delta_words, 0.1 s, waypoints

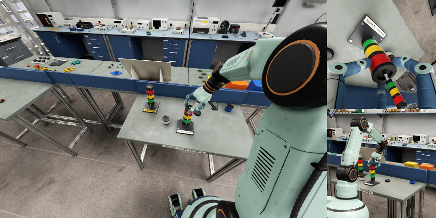R 153 470 428, -42 91 -2, -91 -42 -3, 47, tips 0 -30 145, 28 16 146, -28 16 146. Base. Camera 1501, 0 74 67, 100 0 0

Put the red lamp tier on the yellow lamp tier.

R tipaway 0 open 15t500492501i507504500m493504500 B500500500
